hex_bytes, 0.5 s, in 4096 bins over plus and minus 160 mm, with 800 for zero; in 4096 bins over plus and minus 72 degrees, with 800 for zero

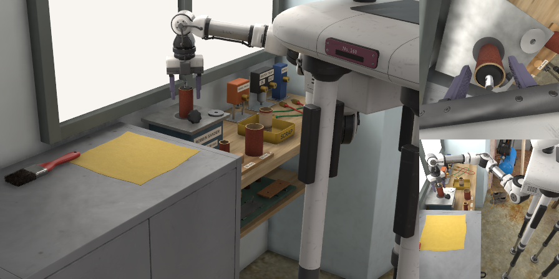R -73 622 1922, 2 100 1, 100 -2 6, 66. Base. Camera 815, 0 37 93, 100 0 0

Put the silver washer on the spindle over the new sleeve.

8108D64E48007FB94E678800800800
